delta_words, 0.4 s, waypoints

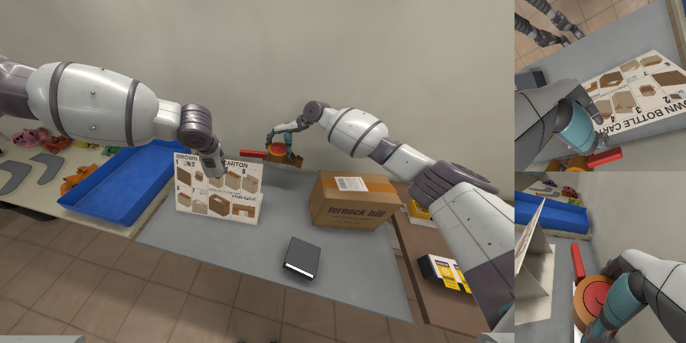R 104 534 667, -15 98 -17, -73 1 68, 103, tips 22 -8 154, 34 116 155, 9 116 155. L -140 441 494, 10 52 85, -7 -84 53, 8, tips 21 -38 153, 23 -78 155, 9 -55 93. Base. Head 0 46. Camera 1533, 0 72 70, 100 0 0

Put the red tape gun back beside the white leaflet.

R left 105 down 118 away 27 ccw 4 close 15t500527504i499483501m500482498 L near 1 tipaway 0t500501500i500500500m500500500 B500500500 E501500
